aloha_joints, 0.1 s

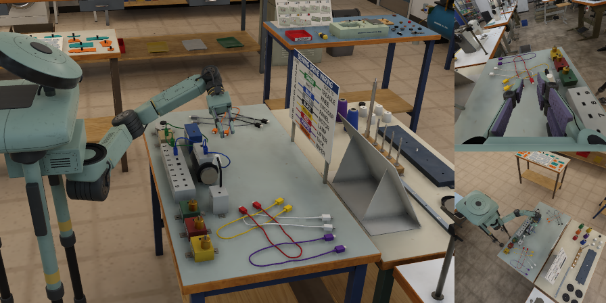R joints -75 91 64 69 -146 -103 -100, 694 204 230, 9 -88 -47, -99 -2 -16, 26. Torso joints 582. Base. Camera 411 -1425 1060, 15 86 -49, 99 -17 1
[-1.310, 1.593, 1.125, 1.198, -2.548, -1.796, -1.753, 0.22, 0.582, 0.000, 0.000, 0.000]

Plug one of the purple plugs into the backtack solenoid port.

[-1.311, 1.594, 1.124, 1.196, -2.549, -1.798, -1.752, 0.22, 0.582, 0.023, -0.034, 0.000]
